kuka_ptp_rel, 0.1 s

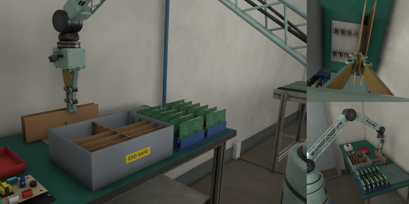R joints -13 49 76 0 54 -77, 938 215 863, 1 0 -100, 100 1 1, 2. Torso joints 24. Base. Camera -64 757 1160, 68 -70 -24, -71 -70 2

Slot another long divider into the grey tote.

PTP_REL {A1 0.00, A2 -0.65, A3 -0.71, A4 0.00, A5 1.39, A6 0.01}
GRIP(0.0)
